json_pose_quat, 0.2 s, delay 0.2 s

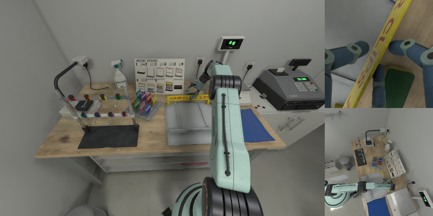R 535 -387 94, 20 36 -91, 88 -48 1, 30, tips 0 -23 146, 20 11 147, -20 11 146. Base. Camera 40 167 678, 60 -37 -71, -52 -85 0
{"arm": {"position": [0.535, -0.387, 0.094], "rotation": [0.106, -0.840, -0.499, -0.184], "gripper": 0.030, "thumb": [0.000, -0.023, 0.146], "index": [0.020, 0.011, 0.147], "middle": [-0.020, 0.011, 0.146]}, "base": [0.000, 0.000, 0.000]}

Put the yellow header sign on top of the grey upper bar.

{"arm": {"gripper": 0.020, "thumb": [0.000, -0.018, 0.146], "index": [0.015, 0.009, 0.146], "middle": [-0.017, 0.009, 0.146]}}
